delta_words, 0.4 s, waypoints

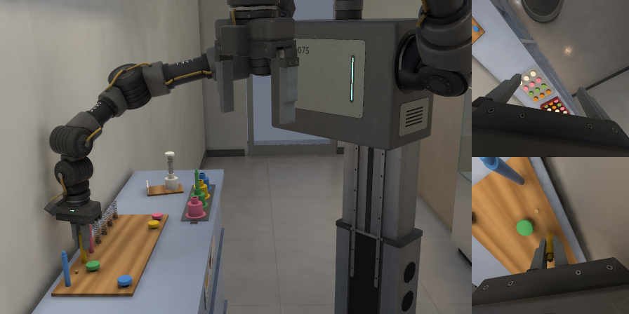R -431 591 1240, -2 100 0, -96 -2 29, 13. L 23 132 693, 0 100 0, 66 0 -75, 110. Base. Camera 657, -1 28 96, 100 3 0

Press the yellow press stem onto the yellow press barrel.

R right 20 up 59 away 36 tipright 1 close 6 L right 0 B500500500
